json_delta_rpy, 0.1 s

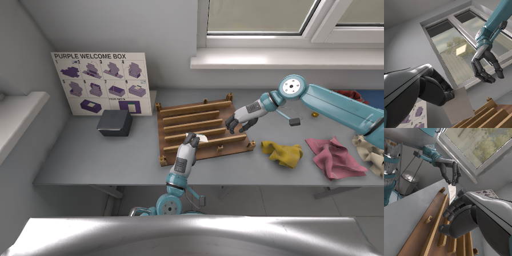R 434 -171 937, -1 10 -99, -8 99 10, 20, tips 15 29 124, 21 64 125, 4 64 125. L 376 -17 958, 83 -35 -44, -47 1 -88, 0, tips 14 -42 123, 18 -51 125, 5 -53 124. Base. Head 0 56. Camera 115 0 1427, 56 0 -83, 0 -100 0

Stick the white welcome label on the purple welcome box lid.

{"base": {"forward": -0.6, "left": -10.3, "turn_left": 0.0}}
